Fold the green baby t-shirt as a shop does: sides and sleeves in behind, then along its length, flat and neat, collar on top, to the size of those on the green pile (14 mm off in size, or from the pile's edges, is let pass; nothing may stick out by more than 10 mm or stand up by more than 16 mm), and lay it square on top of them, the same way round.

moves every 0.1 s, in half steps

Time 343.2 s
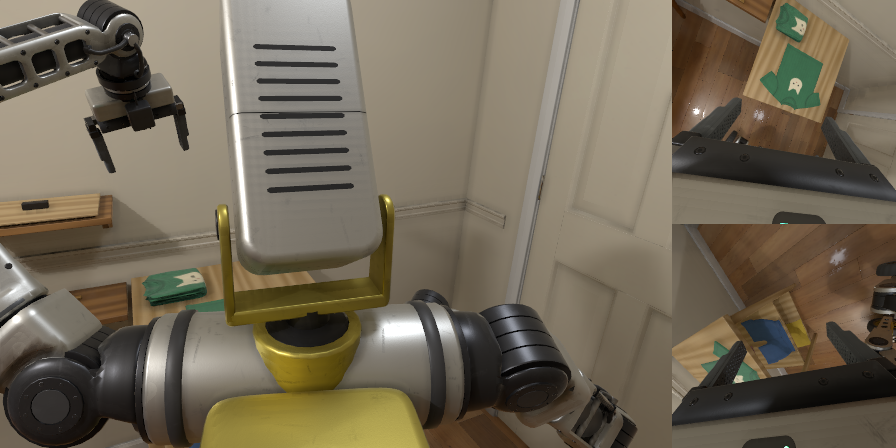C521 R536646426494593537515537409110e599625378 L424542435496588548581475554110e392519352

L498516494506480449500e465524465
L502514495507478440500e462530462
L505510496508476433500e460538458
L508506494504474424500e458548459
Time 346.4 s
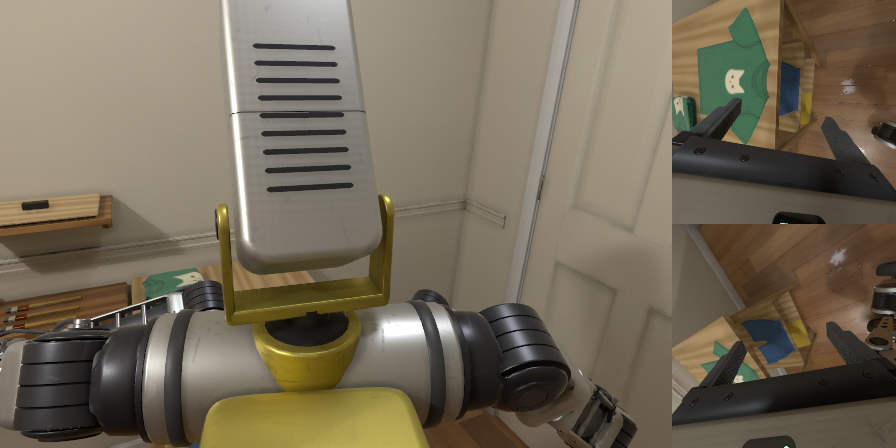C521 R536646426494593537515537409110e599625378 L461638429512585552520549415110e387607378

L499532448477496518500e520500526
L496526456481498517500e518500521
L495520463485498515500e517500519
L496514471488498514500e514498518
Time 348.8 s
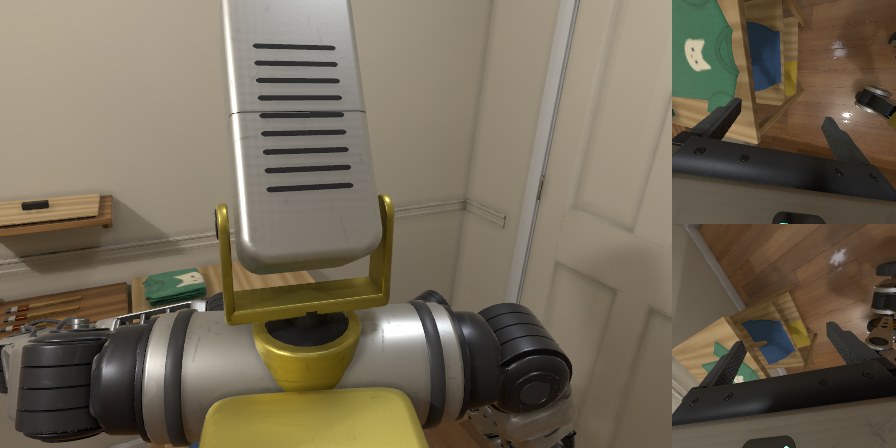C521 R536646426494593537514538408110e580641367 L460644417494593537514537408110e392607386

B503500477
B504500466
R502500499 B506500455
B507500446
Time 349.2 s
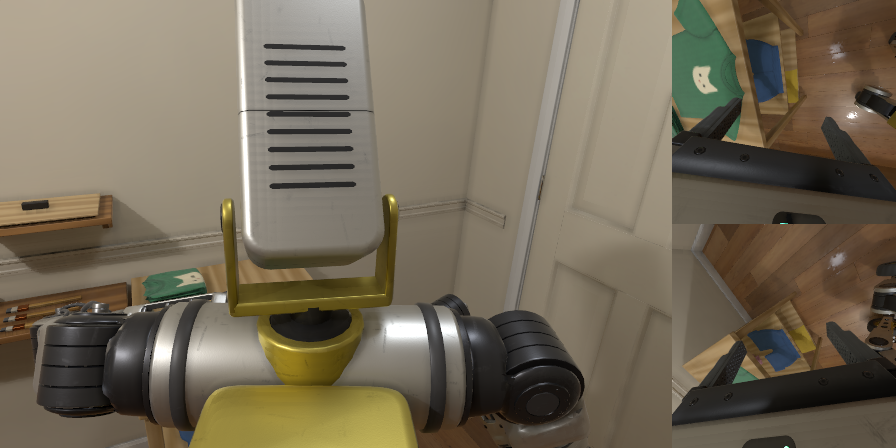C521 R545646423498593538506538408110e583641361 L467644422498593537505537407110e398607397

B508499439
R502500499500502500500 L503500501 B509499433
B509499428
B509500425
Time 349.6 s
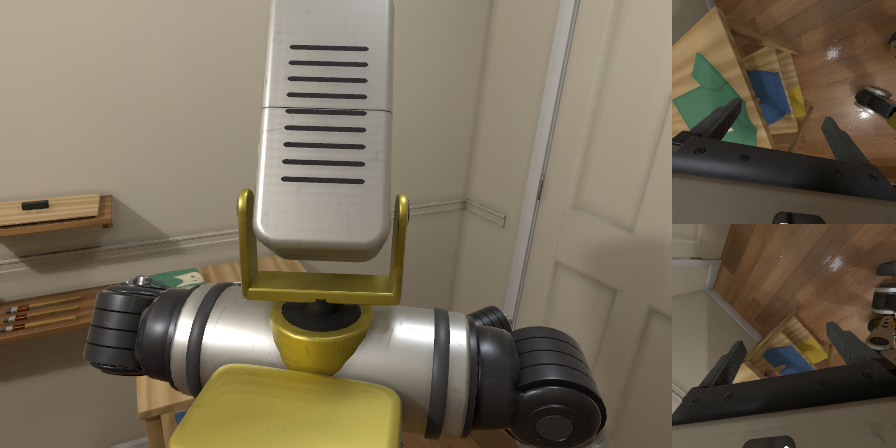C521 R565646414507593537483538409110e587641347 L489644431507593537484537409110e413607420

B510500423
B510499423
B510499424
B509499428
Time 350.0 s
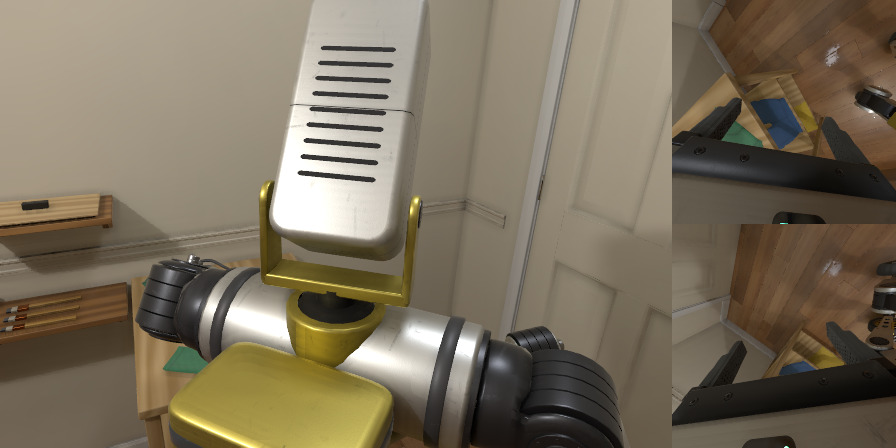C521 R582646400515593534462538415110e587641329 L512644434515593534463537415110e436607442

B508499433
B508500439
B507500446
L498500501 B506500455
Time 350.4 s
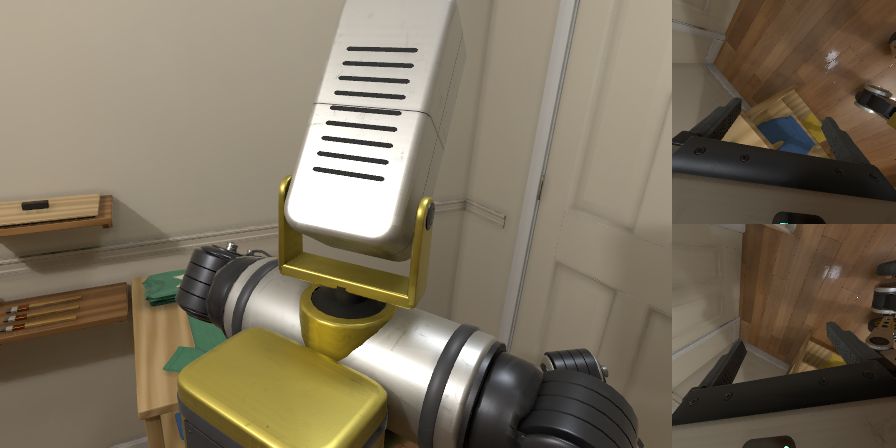C521 R593646387521593531448538423110e585641316 L530644433521593531448537423110e458607455

R498500501 B504500465
B503500475
B502500487
R501500502 L498500501 B503500496
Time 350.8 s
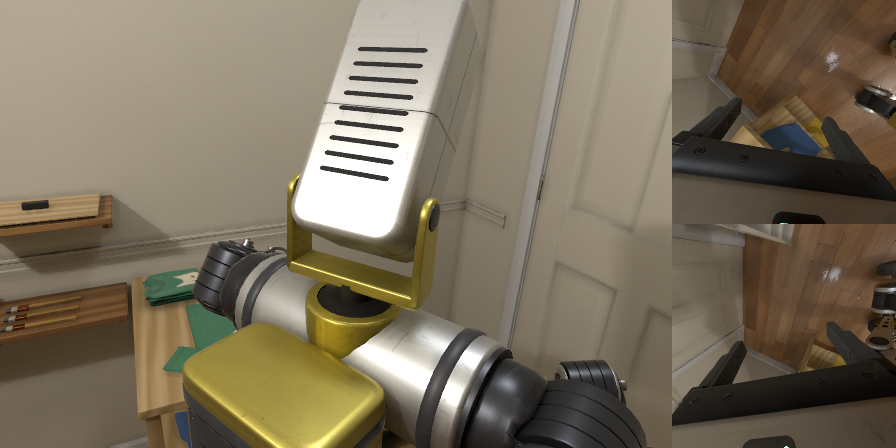C521 R596646383523593530443538427110e583641311 L536644432523593530443537427110e468607459

R501500502500498500500 B509500500
B520500501
B531500501
B542500500
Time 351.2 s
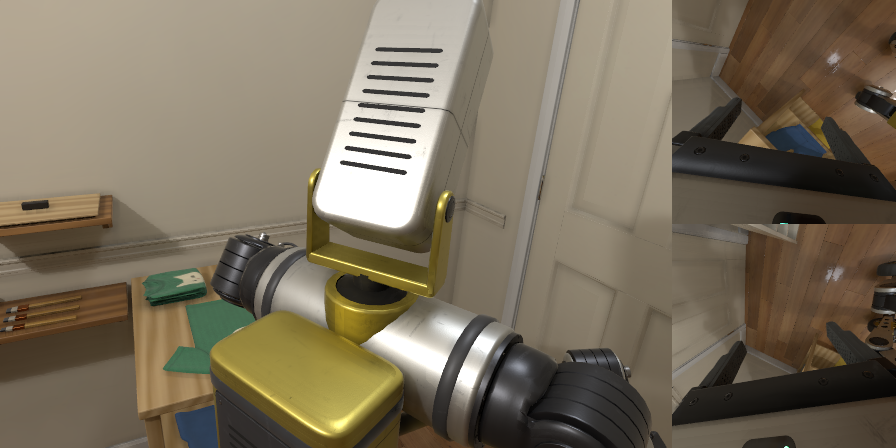C521 R602646391523593530444538426110e588641317 L542644440523593530444538426110e472607465

B550500500
B556500500
B561500500
B564500500
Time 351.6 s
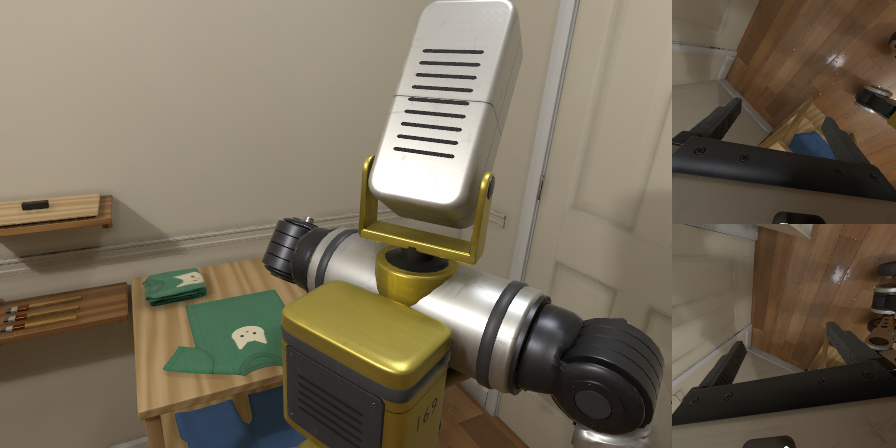C521 R618646410523593530444538426110e604641336 L558644460523593530444537426110e488607484

B565500501
B564500501
B561500500
B556500500
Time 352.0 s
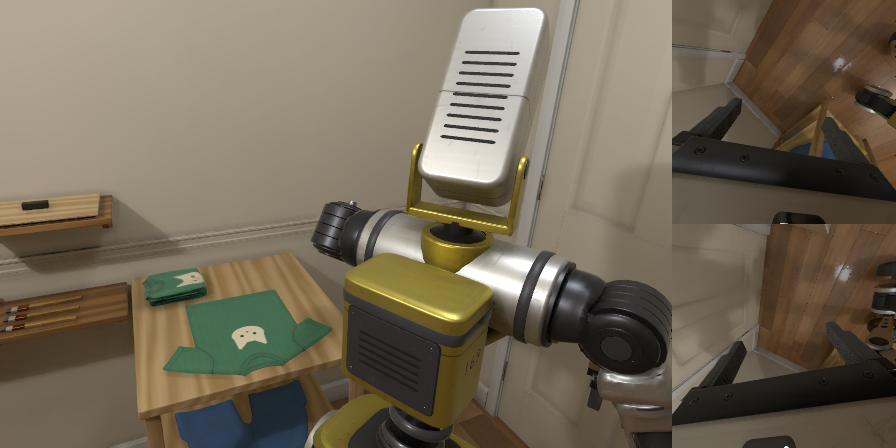C521 R636646432523593530444537426110e622641358 L576644481523593530444537426110e505607506

B549500501
B541500501
B532500500
B521500500
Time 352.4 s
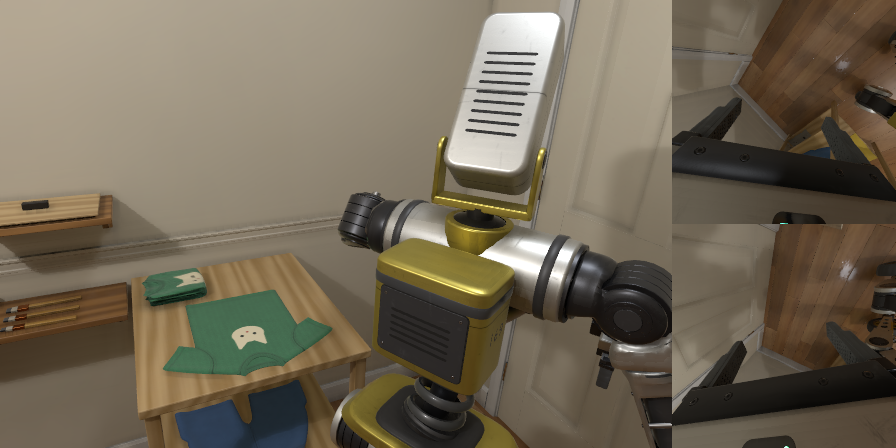C521 R647647446523593530444537426110e634641372 L587644495523593529444537426110e517607520

B510500500
hold
hold
hold
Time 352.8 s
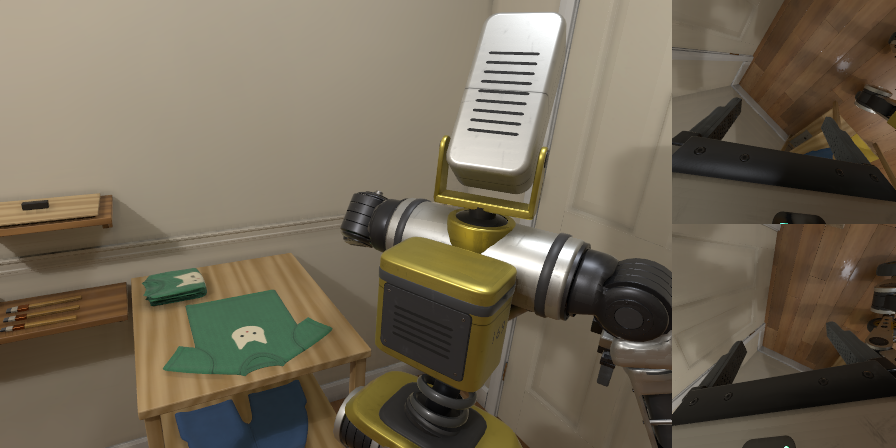C521 R648646446523593530444538426110e635641374 L587644495523593530444537426110e519607522

hold
hold
B506500502
B520500506
B536500510
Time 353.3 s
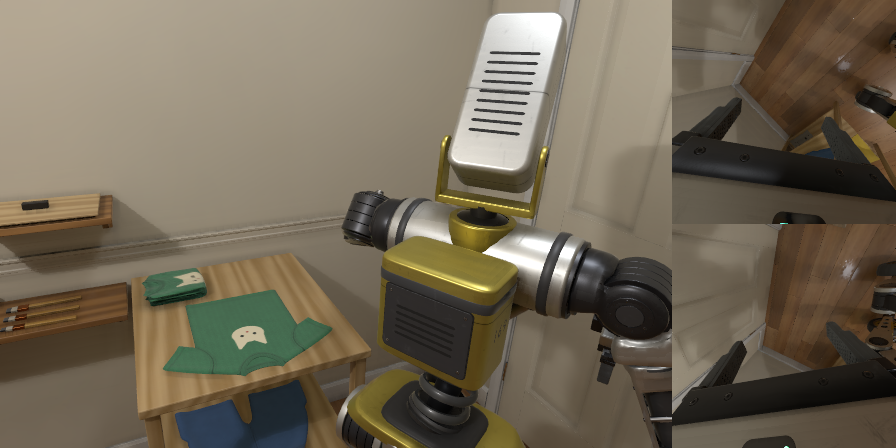C521 R648646448523593530445538426110e638641377 L588644497523593530444538426110e520607524

B546501513
B547501514
B540500512
B525500508
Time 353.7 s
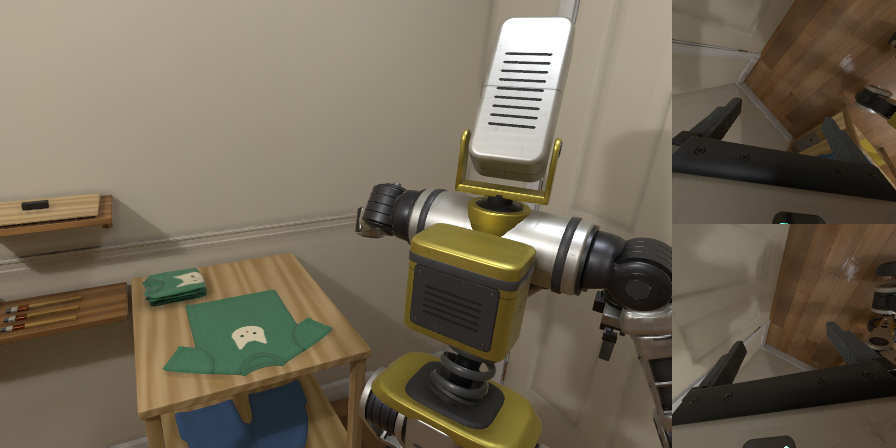C521 R659646467521593531447537424110e651641396 L597644514521593531447537424110e528607538

B509500503
B502500500
B503500499
B506500500
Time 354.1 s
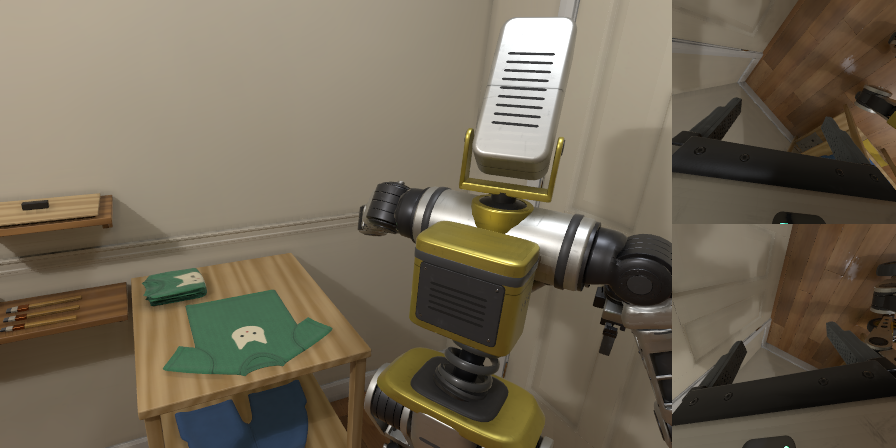C521 R661646472521593531448538423110e653641399 L599644518521593531448538424110e529607541

B507500500
B505500500
hold
hold
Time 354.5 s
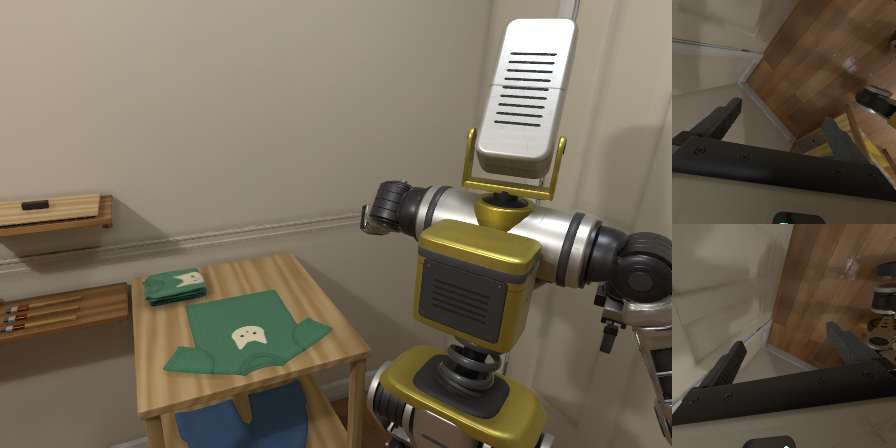C521 R663646474521593531448537423110e654641401 L600644519521593531448537423110e530607542

hold
hold
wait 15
R507494512507500495484
R514488522514500492467
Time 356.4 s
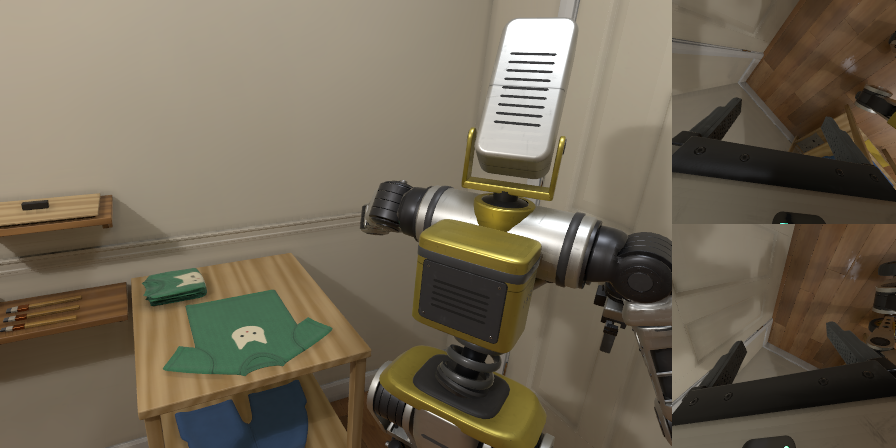C521 R663646474522592532448538424110e654641401 L600644519521593531448537423110e530607542

R517484525516500491500
R517484523514500492500
R511490515508500494500
hold
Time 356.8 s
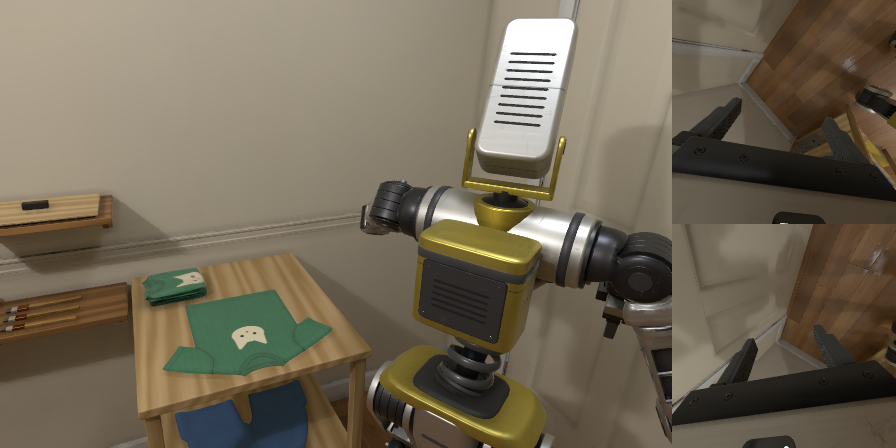C521 R666643479527587541451549428077e655641401 L600644519521593531448537423110e530607542

R501500502
hold
hold
Re479510507
Re454522515
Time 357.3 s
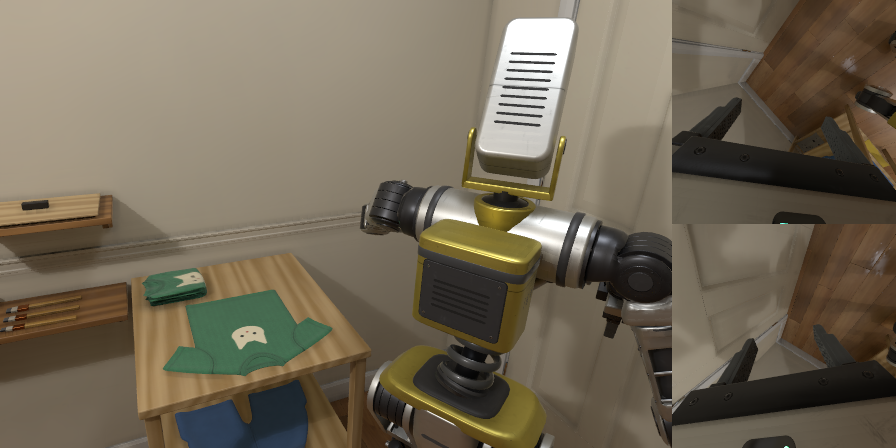C521 R667643479528587541451550428077e653642401 L600644519521593531448537423110e530607542

Re444524522
Re443522525
Re443518525
Re458512518
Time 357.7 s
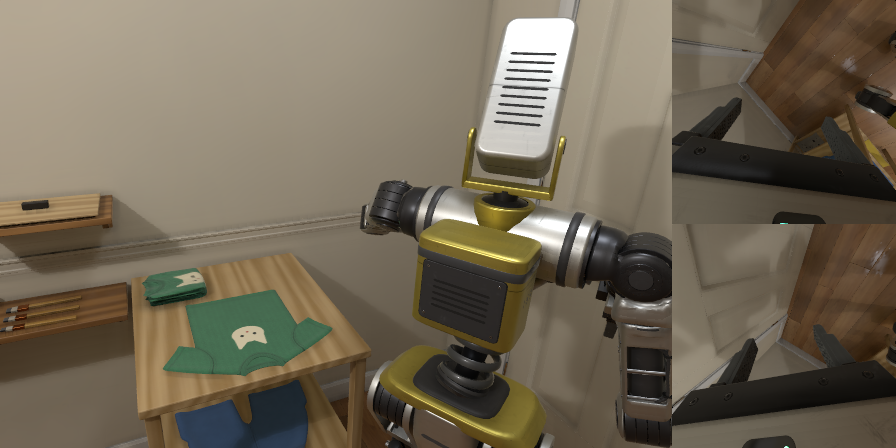C521 R667643479527587541451550428077e641646407 L600644519521593531448537423110e530607542

hold
hold
B500500499
B500500490
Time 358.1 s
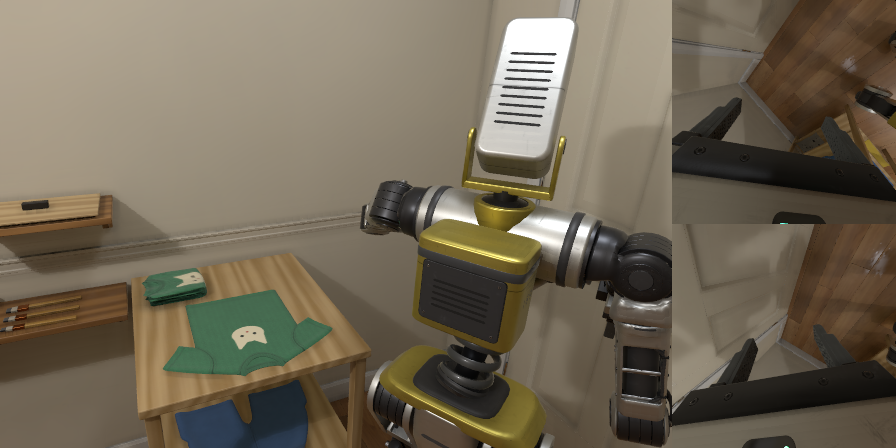C521 R667643479528587541451550428077e639647408 L600644519521593531448537423110e530607542

B500500474
R501500497 L502500499 B500500458
B500500446
R501500497500502500500 L502500499 B500500438
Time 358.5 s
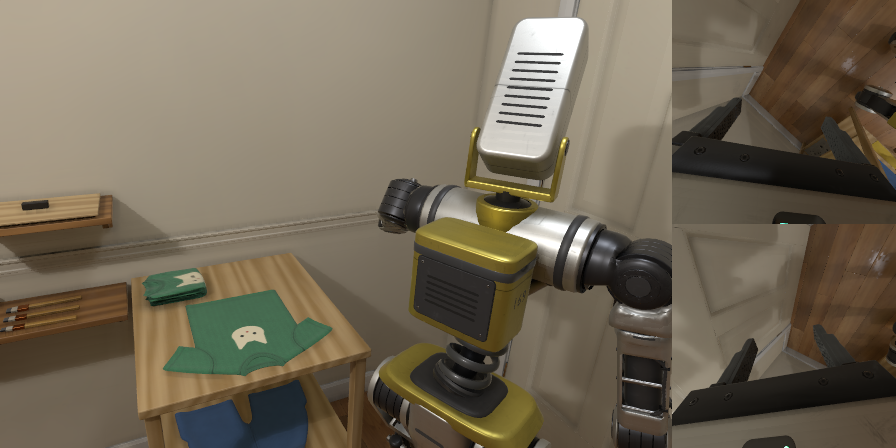C521 R672643465533587537441550436077e635647400 L612644514525593527437537432110e543607546

B500500434
B500500435
B500500441
B500500452
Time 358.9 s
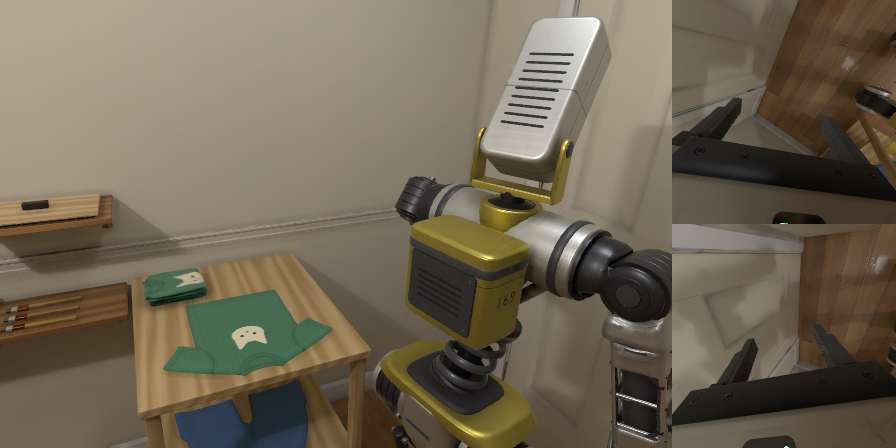C521 R677643447539587530431550447077e628647388 L626644506530593523427537443110e566607549

B500500466
R499500503 B500500483
R500500504 L498500501 B501500498
B504500508
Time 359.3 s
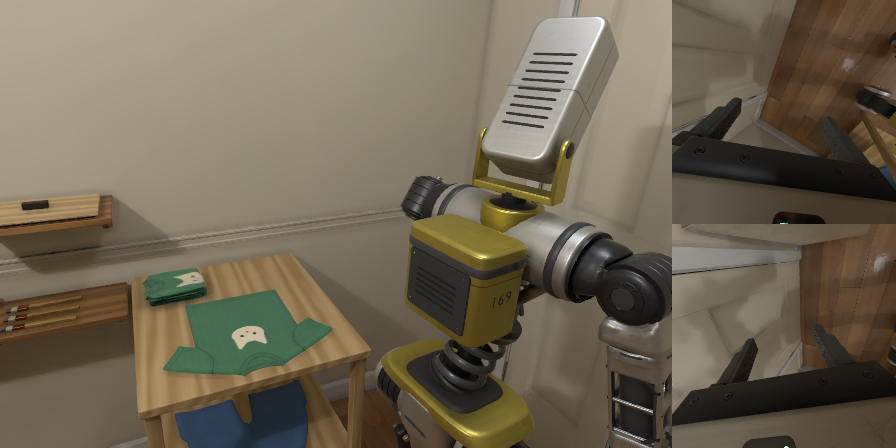C521 R677643441541587528428550452077e625647385 L630644503531593521423537448110e574607549

B508500515
R502502499500498500500 L501500502 B512500521
R500500500 B515500527
B519501533
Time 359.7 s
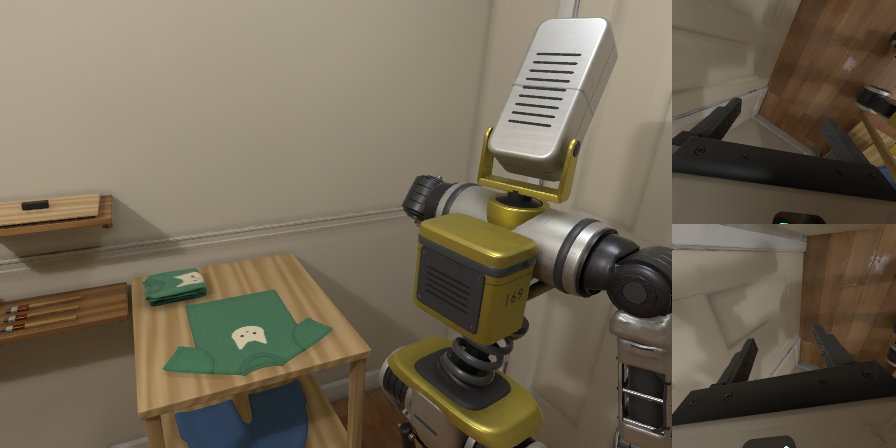C521 R681643452539587531432550446077e632647390 L630644510529593523427537442110e570607552

R501500502 B522501540
B525501546
L498500501 B528501552
R498500501 B532502557
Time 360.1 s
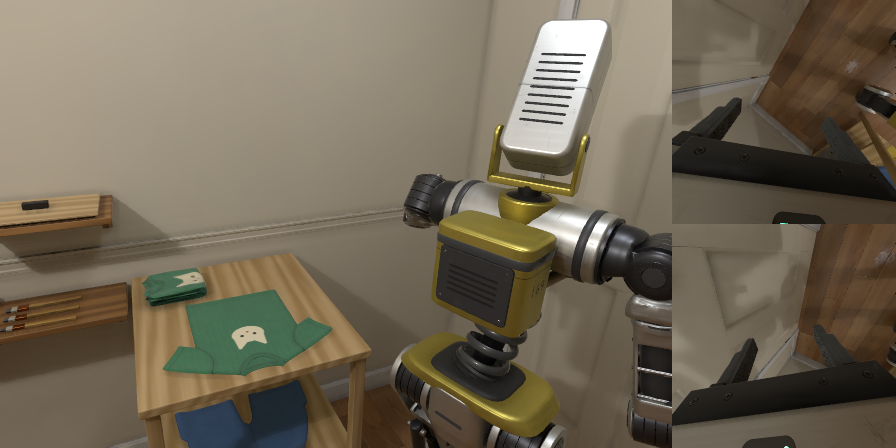C521 R687643475534587537441550437077e646647406 L627644525526593527437538432110e562606557

B535502562
B537502566
B538502570
B540503573
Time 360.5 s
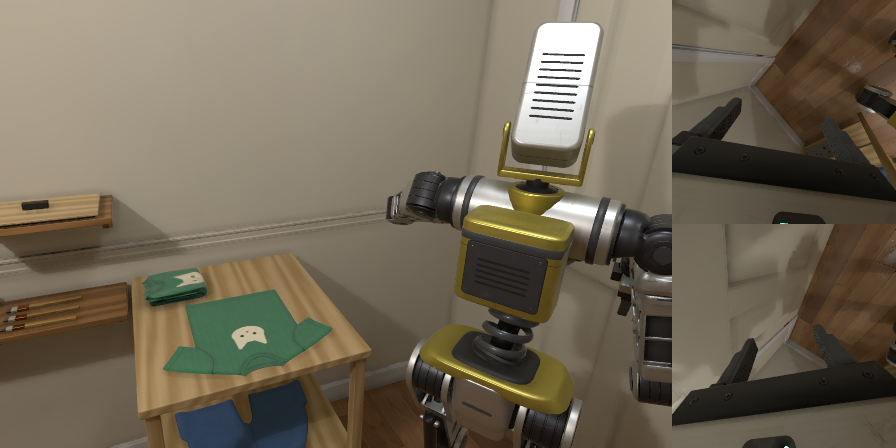C521 R688643508525587543455550426077e662647432 L620644544519593532452537421110e550606563

B542503577
R499500503 B544503579
B545504581
B545504582
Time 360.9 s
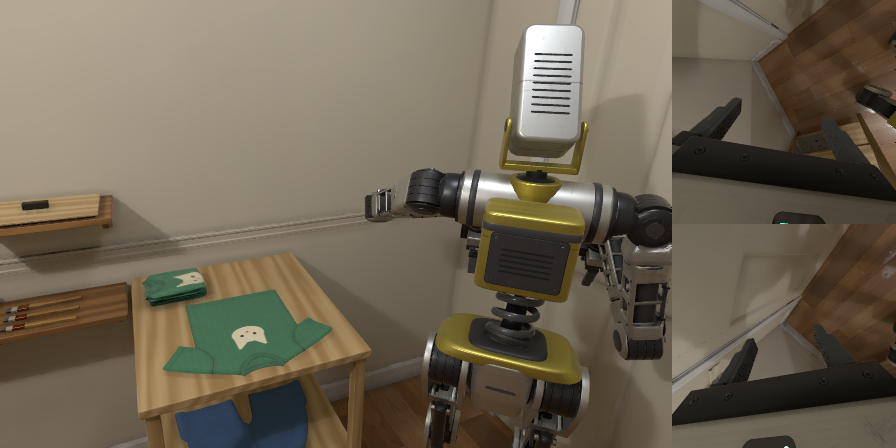C521 R681643547514587548475550417077e675647466 L606644566511593536473537411110e534606567

B546504583
B546503583
B545503582
B545503581
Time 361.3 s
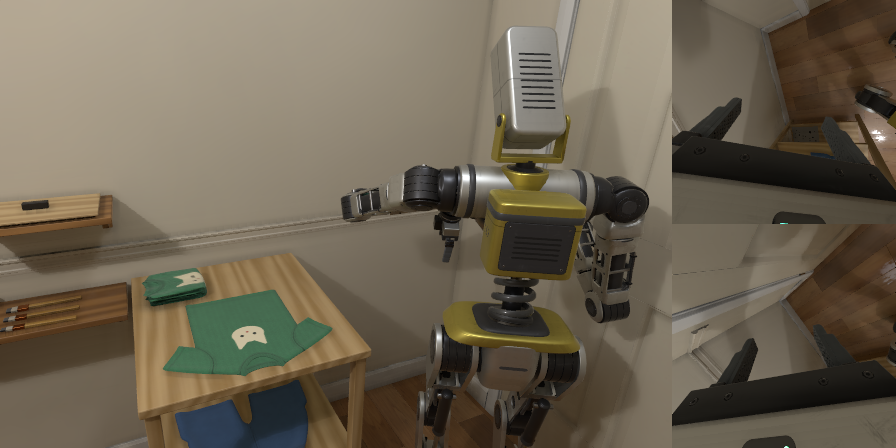C521 R664643584502587550496550413077e678647504 L587644583502593537496537407110e517606566

B544503580
B543503578
B541503575
B540503572
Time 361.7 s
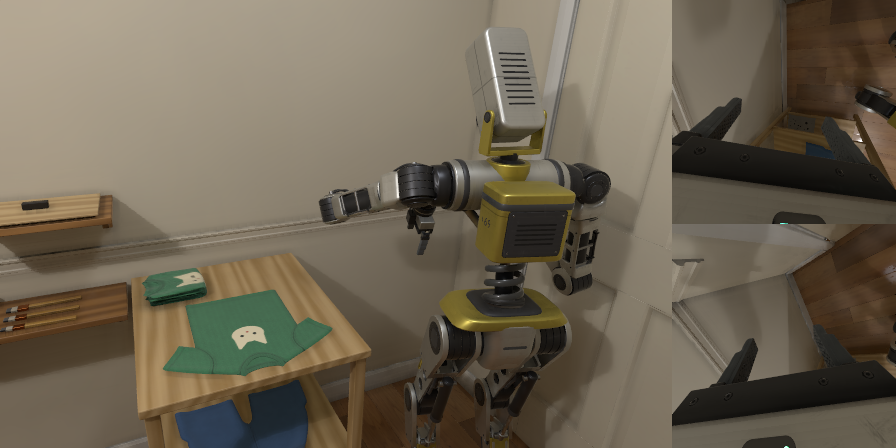C521 R640643614490587549517550415077e673647540 L565644594493593537518537409110e501606561

B538503568
B535502564
R502500499 B532502559
B530501554
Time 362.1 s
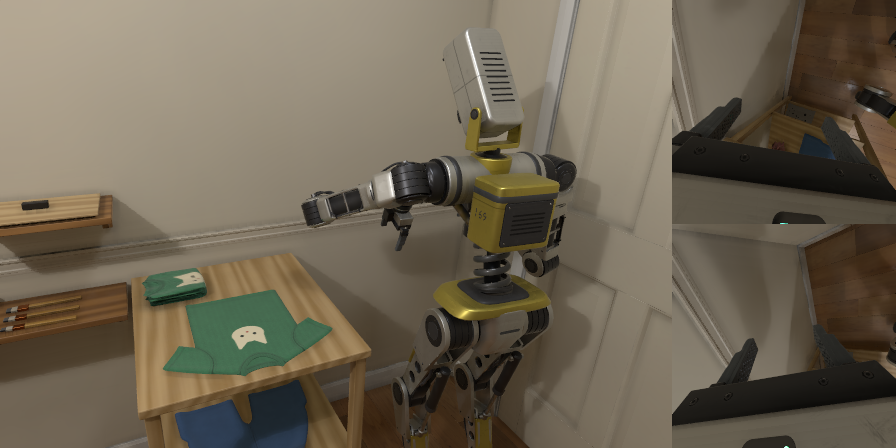C521 R619643631482587546531550419077e662647568 L548644599487593535533537413110e490606554

B527501549
B524501543
B520501537
L500500500 B516500530
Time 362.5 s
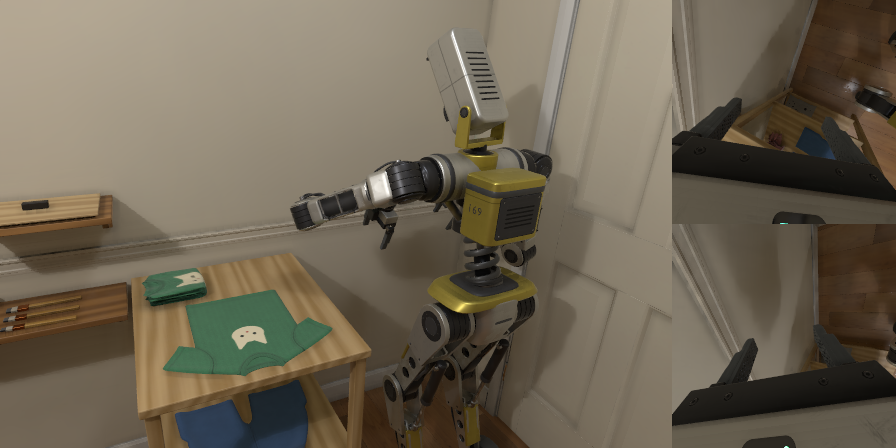C521 R599643643475587543543550425077e652647585 L533644601482593533546537419110e482606549

B513500524
B510500517
R502500499 L501500502 B506500510
B502500505
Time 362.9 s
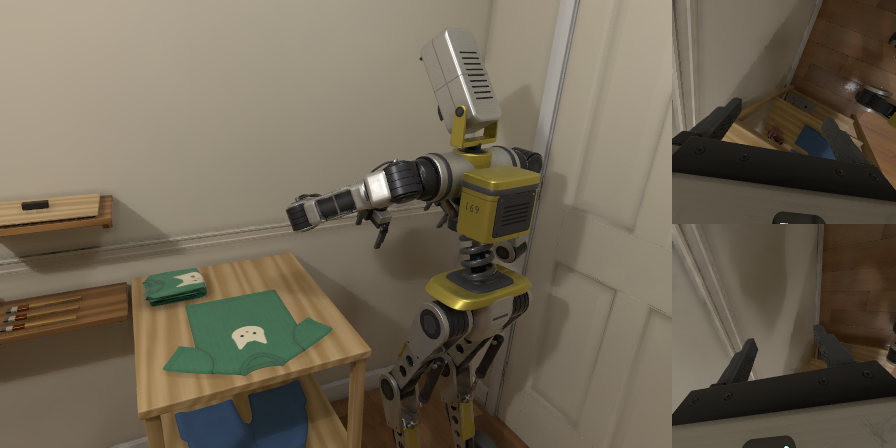C521 R592643646473587542546550427077e647647592 L529644602480593532549537421110e480606546

B500500505
B500500510
B502500518
B503500526
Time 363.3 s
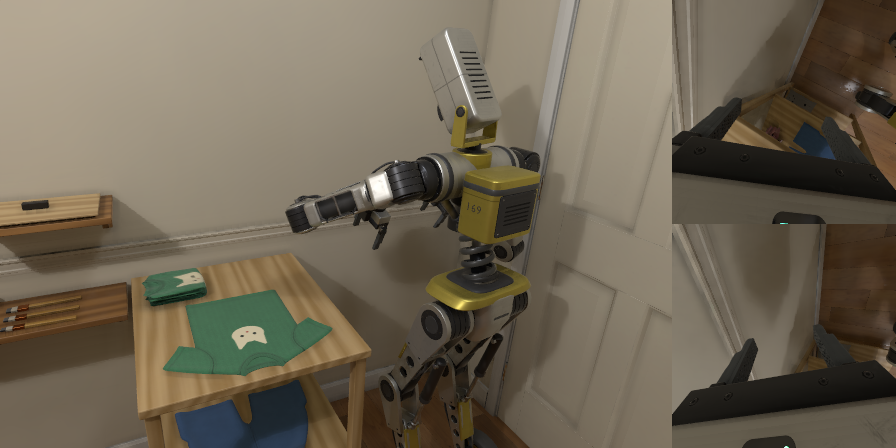C521 R589643646472587541548550428077e645647594 L527644600479593531552537423110e480606543

R498500501 L499500498 B503500533
B502500539
B503500545
B504500551
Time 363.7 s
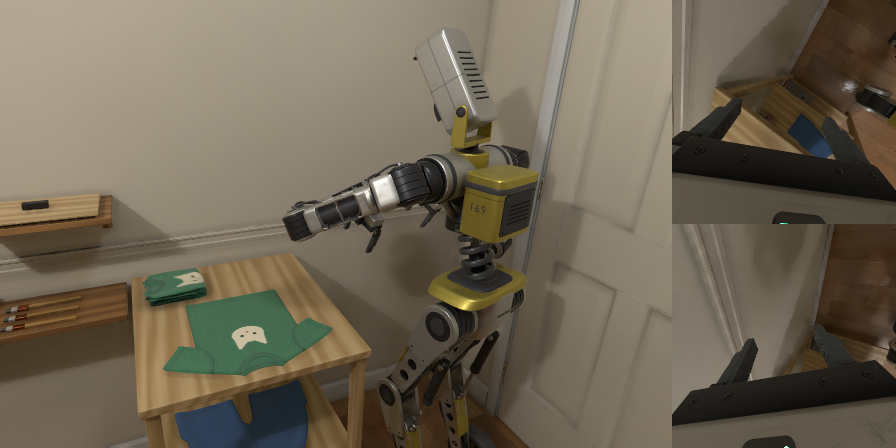C521 R576643646467587538557550434077e638647600 L520644592476593529560537430110e479606530

B504501557
B504501562
R499498498 B505500566
B505500570
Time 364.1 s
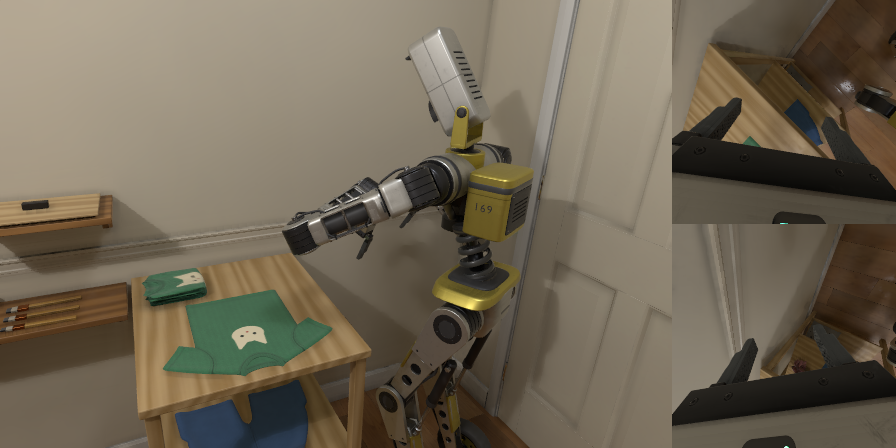C521 R552643640460587530569550448077e624647608 L509644576470593523574537444110e482606510

B505500574
L499500498 B506500577
B506500579
B506501581
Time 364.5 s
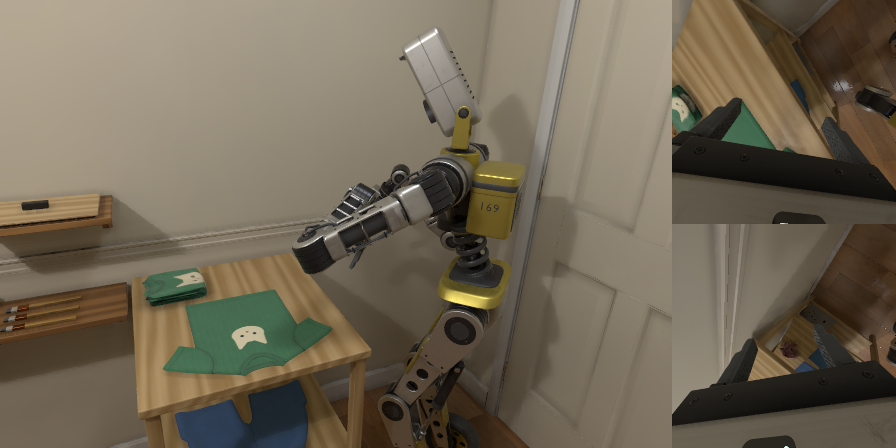C521 R528643629454587519580550466077e606647615 L501644556466593515585537463110e491606485

B506501582
R499500498 B506501583
B506500583
B506500582
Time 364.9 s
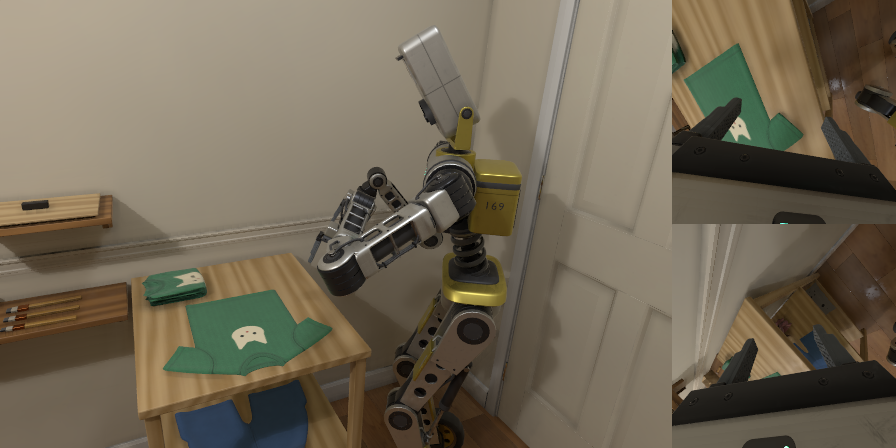C521 R506643610451587507586550487077e585647616 L498644533463593506592537486110e506606462

B505500580
B505501578
B505501575
B506500572
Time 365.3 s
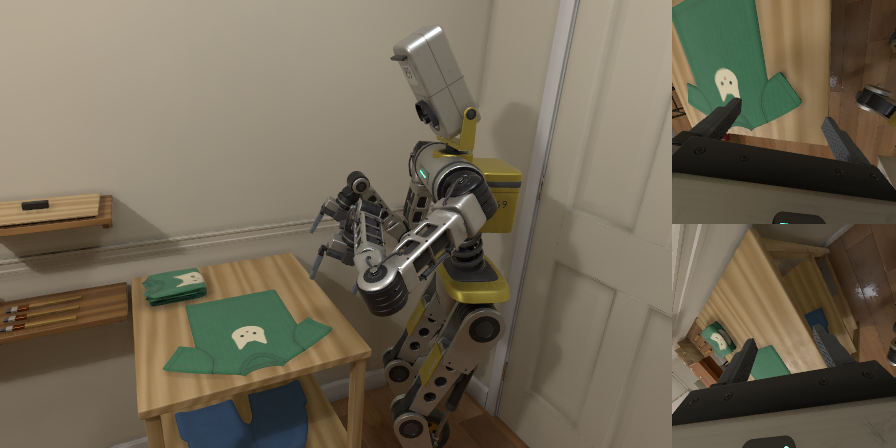C521 R490643588451587495586550508077e565647613 L501644512463593497592537508110e526606445

B505500569
B505500564
B504500559
R501500502 B504500554
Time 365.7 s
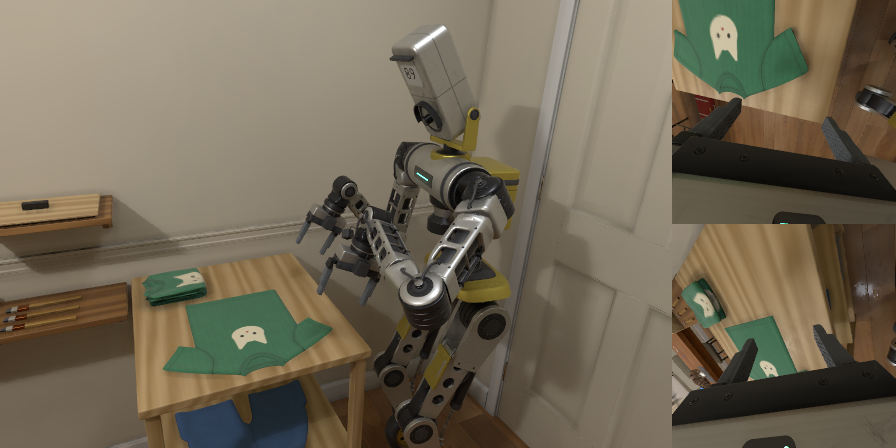C521 R481643569452587486583550524077e550647607 L507644496464593490589537526110e545606434

B503500548
B503500542
B503501535
B502501528
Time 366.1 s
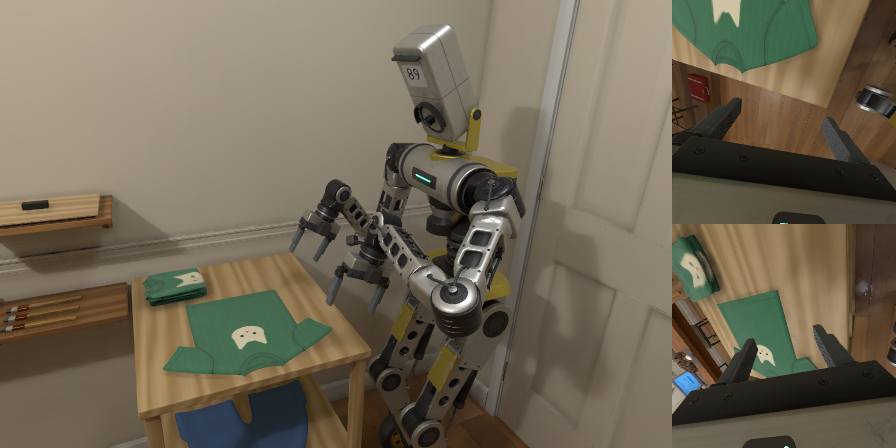C521 R478643556454587480580550534077e541647601 L512644486466593486585537536110e558606429

L498500501 B501500521
L499500503 B501499515
R499500503 B501500508
hold
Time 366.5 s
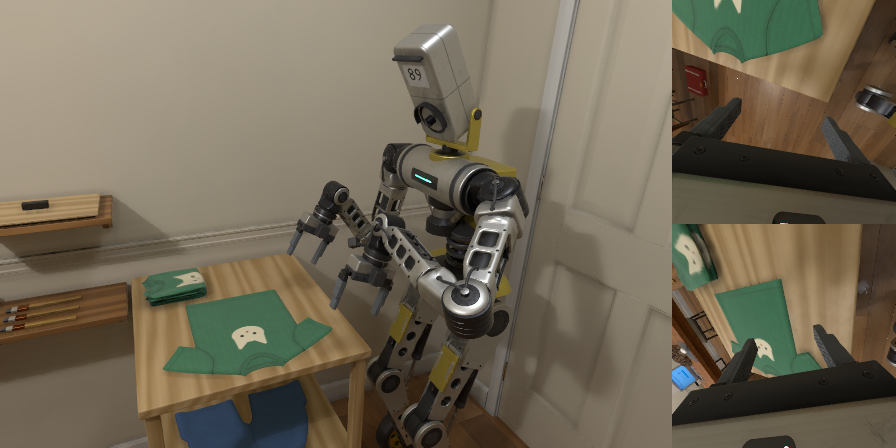C521 R477643552455587478578550537077e537647599 L514644483466593484584537540110e563607428

hold
hold
hold
hold
R489508500502500495497 L488508498501500497495
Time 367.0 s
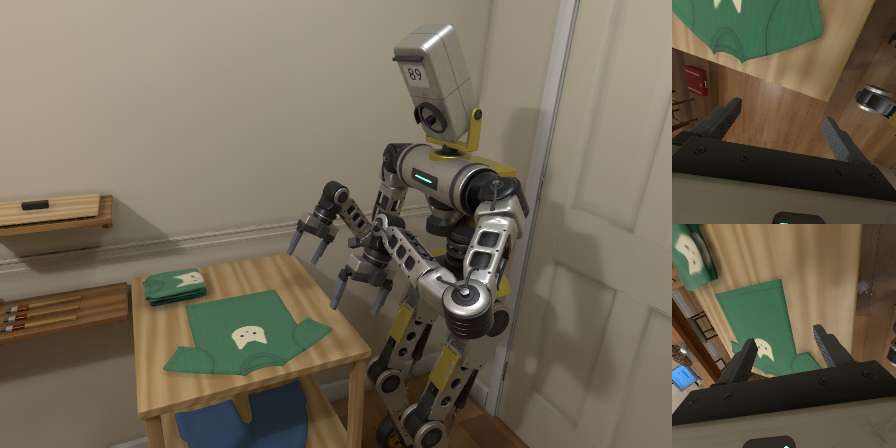C521 R477643552455587478578550537077e538647599 L514644483466593484584537540110e563607428

R478516501505500491493 L473516499504500494487
R471522497506500489500 L464522498505500491500
R467526499507502486495 L461524500504500489490
R462530499506502484500 L456528499506502489500
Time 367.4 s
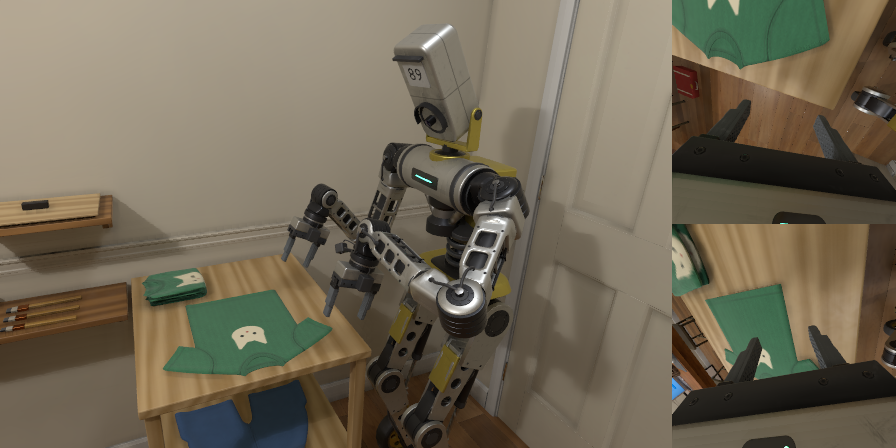C521 R472647552461590482582543539065e532646596 L508648483471595486586532540087e560607430

R460532498508500483495 L452530499508502488490
R458532499508500483500 L451532497505500487500
R458532499509502481495 L449532498505500487490
R456534499509502481500 L447532499507502486500
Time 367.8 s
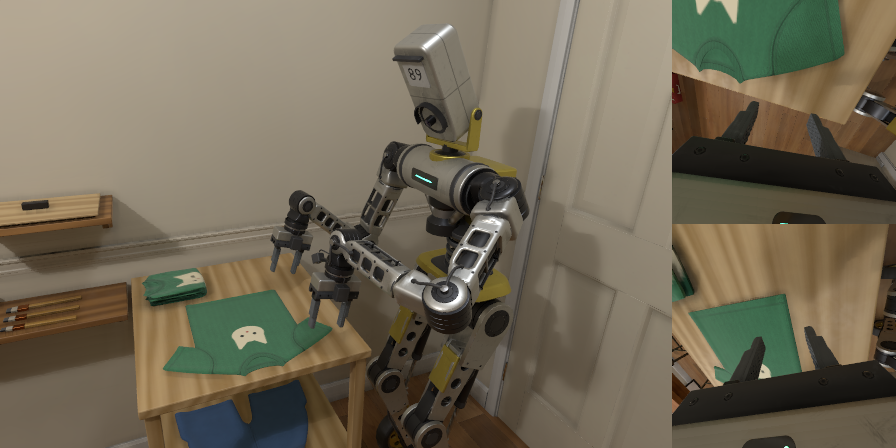C521 R462655551476596489588527540055e523644592 L496655483482598491589520541067e554608435

R456534499508500483496 L446532497507500486490
R458532499508500483500 L449530498506500489500
R460530498508500483496 L452528499506500489492
R462526499508502483500 L455528498506502489500
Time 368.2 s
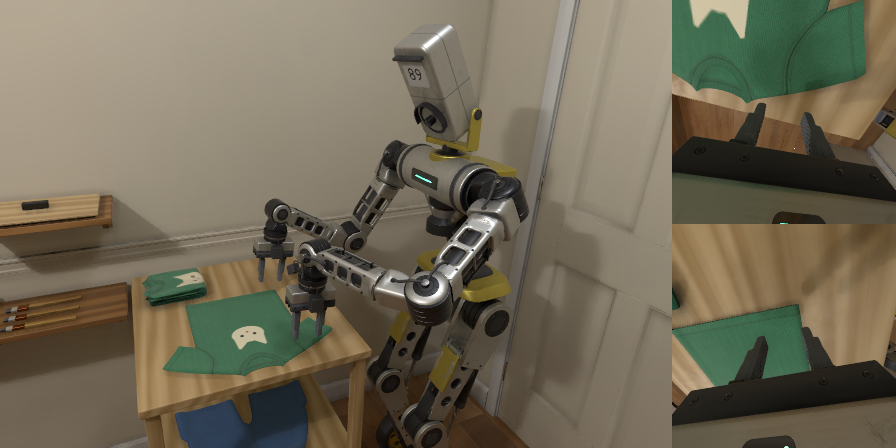C521 R454661551488599494590513541047e514639588 L486661483491600496591510541049e547609442

R465524500507502486497 L460526498505502491495
R471522499506500489500 L464522498503500492500
R476518500505500491500 L471516499504500494500
R485510500 L483508501503500497500
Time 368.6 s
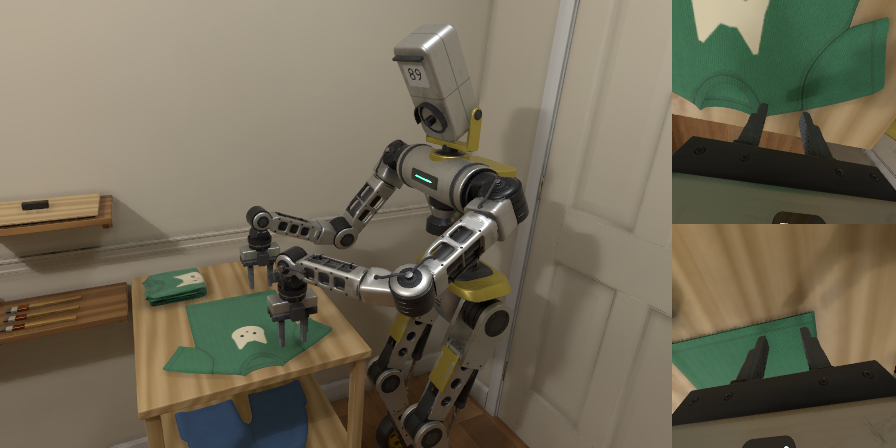C521 R446667551500600500591501541044e507634584 L477667483500600500591500541044e541609449

hold
R500498500500500500500 L500500500
hold
R500500500
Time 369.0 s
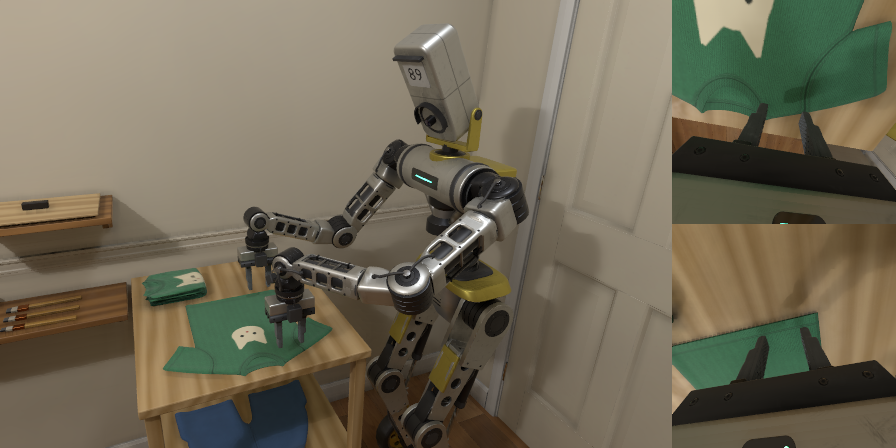C521 R445667551500600500591500541044e506634584 L476668483500600500591500541044e540609450

hold
R500508500 L500506500
R498514501 L501514502
R498518501 L501518502
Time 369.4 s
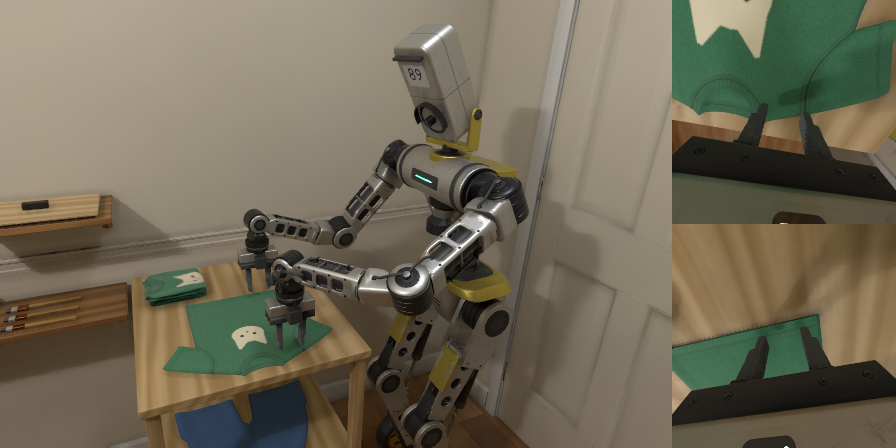C521 R445669551500600500591500541044e506634584 L476670483500600500591500541044e540609450

R497518499 L501520502498500501500
R497518499 L501518502
R498516501 L501516502
R500510500
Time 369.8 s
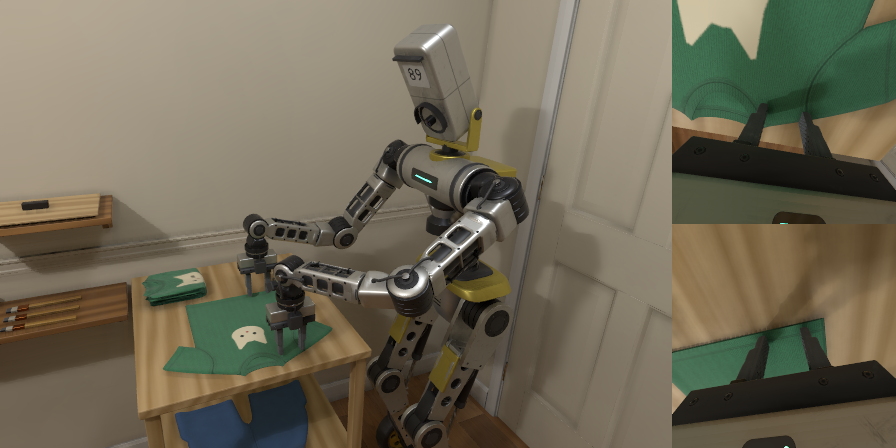C521 R445673551500600500591500541044e507634584 L476673483500600500591500541044e541611451

hold
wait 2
L500502500
R500502500
R500504500 L500504500
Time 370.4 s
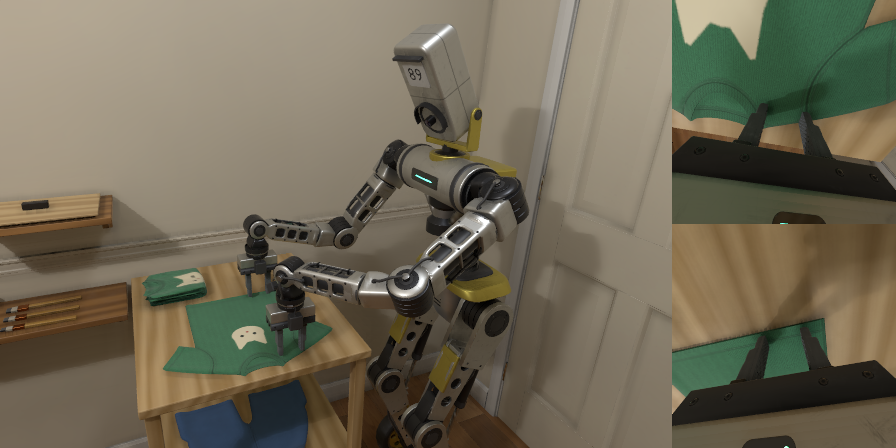C521 R445673551500600500591500541044e507635584 L476673483500600500591500541044e541611451

R500504500
R500504500 L500502500
L500502500
R500502500 L500504500
